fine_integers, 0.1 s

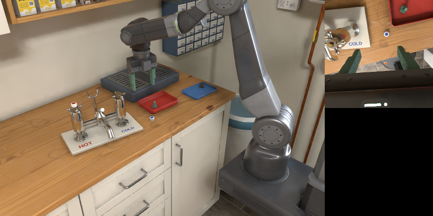R 564 127 179, 0 0 -100, -19 -98 0, 77. Camera -264 785 708, 63 -58 -52, -68 -73 -2
56415,12677,17866,31257,-2965,-24,7690

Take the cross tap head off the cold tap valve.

57985,16372,20002,31256,-2964,-58,7690
